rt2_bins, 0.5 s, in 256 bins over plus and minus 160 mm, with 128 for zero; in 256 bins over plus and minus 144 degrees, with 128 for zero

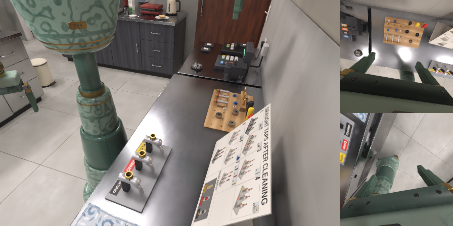R 327 -249 1183, 0 0 -100, 0 -100 0, 110. L 252 632 1393, -2 9 -100, 67 -74 -8, 110. Base. Camera 959 -31 1561, -71 35 -61, 43 90 2

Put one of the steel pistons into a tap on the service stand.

0 128 128 128 128 128 128 0 113 125 119 124 127 131 0 128 128 128
